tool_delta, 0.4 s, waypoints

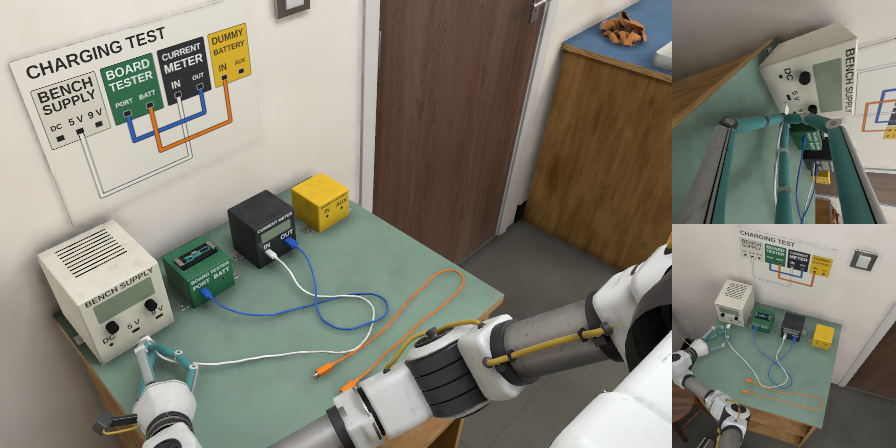R -305 753 590, -37 31 87, 55 -68 48, 3, tips 0 -8 200, 5 3 199, -7 4 200. Camera 1593, -1 64 77, 100 1 0

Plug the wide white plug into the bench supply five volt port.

R507500512498500501497t500501500i499500500m502499499
